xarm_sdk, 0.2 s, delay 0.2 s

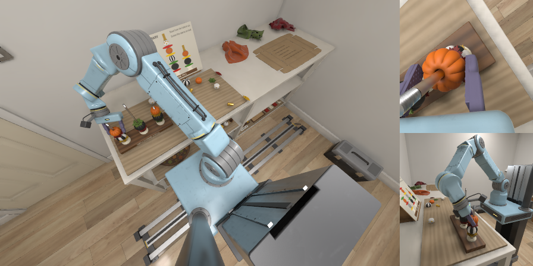R 481 320 143, -49 24 -84, 43 91 1, 56. Camera -8 147 702, 37 -27 -89, -58 -81 0
arm.set_servo_cartesian([480.9, 319.8, 142.6, 179.6, -33.1, 155.0])
arm.set_gripper_position(660)

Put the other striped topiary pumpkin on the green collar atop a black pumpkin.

arm.set_servo_cartesian([481.5, 322.0, 143.3, 179.6, -33.1, 155.2])
arm.set_gripper_position(698)
